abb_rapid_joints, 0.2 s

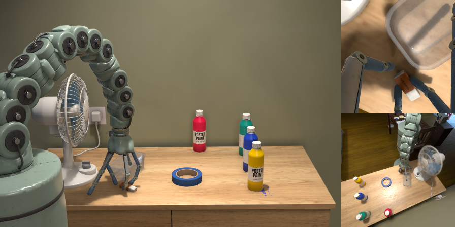R joints 59 20 -6 22 19 11 71, 327 -368 838, 5 4 -100, -71 -70 -6, 37, tips 0 -21 190, 129 -42 174, 17 23 191, -15 20 191, -129 -42 174. Torso joints 219. Camera -1261 -58 1654, 90 -29 -32, -31 -95 -2
MoveAbsJ [59.4,19.9,-6.2,22.3,18.8,10.6,71.0], vmax, fine, tool0;
g_MoveTo 37.1;
Set_thumb [0.0,-21.0,190.4];
Set_index [129.2,-42.0,173.9];
Set_middle [16.7,22.9,191.4];
Set_ring [-14.6,20.2,191.1];
Set_little [-129.0,-41.9,174.1];
Set_torso [218.9];

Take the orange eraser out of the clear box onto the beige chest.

MoveAbsJ [59.4,20.0,-6.2,22.4,18.7,10.4,70.9], vmax, fine, tool0;
g_MoveTo 22.2;
Set_thumb [0.0,-20.8,190.3];
Set_index [129.9,-41.9,173.1];
Set_middle [14.2,20.3,190.4];
Set_ring [-13.1,17.8,190.2];
Set_little [-129.4,-41.7,173.8];
